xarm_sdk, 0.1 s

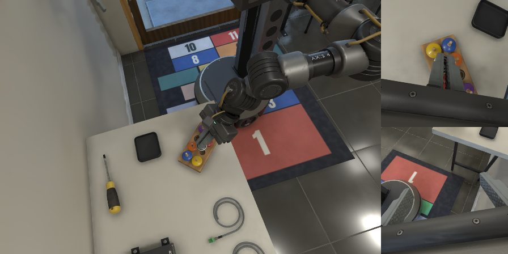R 552 -15 232, -23 77 -60, 88 42 20, 110. L 486 583 103, 60 5 -80, 8 -100 0, 5. Camera 568 826 733, -10 -44 -89, -91 40 -9
right.set_servo_cartesian([552.0, -14.7, 231.6, 161.7, -50.8, 129.9])
right.set_gripper_position(850)
left.set_servo_cartesian([486.2, 583.3, 103.2, -179.8, -37.3, 4.4])
left.set_gripper_position(39)

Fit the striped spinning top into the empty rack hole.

right.set_servo_cartesian([552.1, -14.5, 231.5, 161.6, -50.8, 130.0])
left.set_servo_cartesian([485.1, 583.1, 82.2, -179.7, -37.4, 4.3])
left.set_gripper_position(35)
